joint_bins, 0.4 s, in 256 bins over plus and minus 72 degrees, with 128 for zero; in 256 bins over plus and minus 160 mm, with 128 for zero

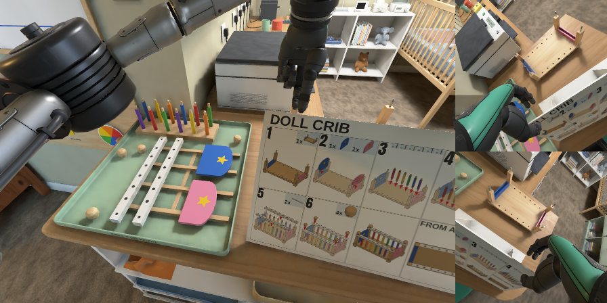R joints 94 59 -60 91 81 -107 31, 505 -325 276, -44 3 -90, 90 -6 -44, 40, tips 15 19 124, 24 74 125, 6 74 125, -10 40 66, -21 39 60. L joints 106 7 -74 68 80 -102 55, 531 -45 279, -43 3 -90, -90 7 43, 39, tips 15 -20 124, 24 -74 125, 6 -74 125, -10 -40 66, -21 -39 60. Torso joints 218. Base. Head 11 34. Camera 154 17 492, 71 16 -68, 20 -98 -3

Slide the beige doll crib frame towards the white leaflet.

122 134 128 137 129 133 131 106 128 128 128 128 128 128 128 128 128 128 128 128 128 128 128 126 133 124 138 130 132 134 104 128 128 128 128 128 128 128 128 128 128 128 128 128 128 128 128 128 128 128 128 128
